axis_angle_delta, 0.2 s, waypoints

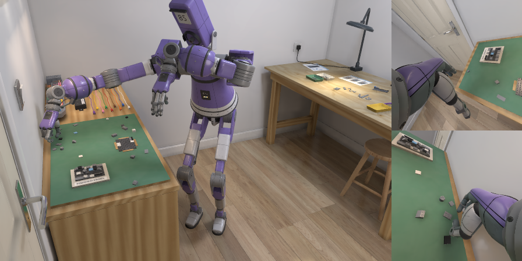R 585 -568 32, 0 1 -100, 99 14 0, 12, tips 17 28 106, 18 66 108, 6 43 74, -10 40 66. L 532 -39 250, 0 0 -100, -100 0 0, 96, tips 15 12 123, 21 -106 124, 4 -106 125, -13 -107 122. Base. Camera 1640 487 766, -84 -29 -46, -32 95 0

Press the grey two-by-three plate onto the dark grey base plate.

right position: 0.0 -0.2 -0.3; rotation: -0.88 0.31 0.35 0.4; thumb: 0.0 0.0 0.0; index: 0.0 0.0 0.0; middle: 0.0 0.0 0.0; ring: 0.0 0.0 0.0
left position: 0.0 0.0 0.0
base: 0.0 0.0 0.0
